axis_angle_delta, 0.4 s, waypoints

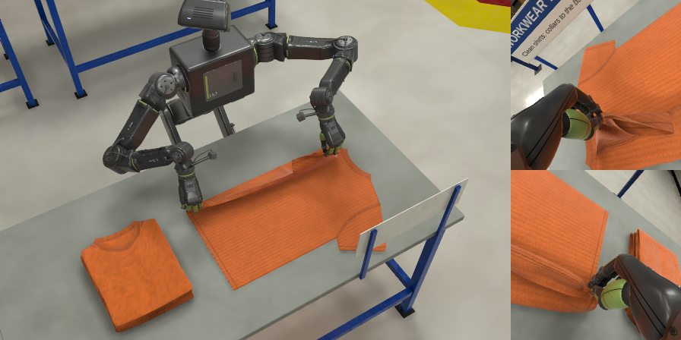R 430 -297 76, -18 5 -98, 96 -23 -18, 0, tips 16 52 119, 22 57 126, 5 57 126, -12 49 121, -27 51 109. L 507 201 156, -19 -1 -98, -98 -7 19, 0, tips 17 -47 121, 22 -59 126, 4 -52 124, -12 -49 122, -28 -51 109. Base. Camera 1599 -709 1721, -56 31 -77, 50 86 -1

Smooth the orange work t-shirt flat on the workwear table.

right position: 1.6 -0.1 -1.7; rotation: 0.12 0.35 -0.93 10.2; thumb: 0.6 2.8 -1.9; index: -0.2 -2.8 -1.4; middle: 0.0 -1.4 -0.8; ring: 0.0 0.0 0.0; little: 0.0 0.1 0.0
left position: 4.1 0.0 -4.8; rotation: -0.15 0.82 0.55 4.1; thumb: 0.4 -3.4 -2.3; index: -0.2 3.0 -1.4; middle: 0.1 0.9 -0.5; ring: 0.0 0.0 0.0; little: 0.0 0.0 0.0
base: 0.0 0.0 0.0
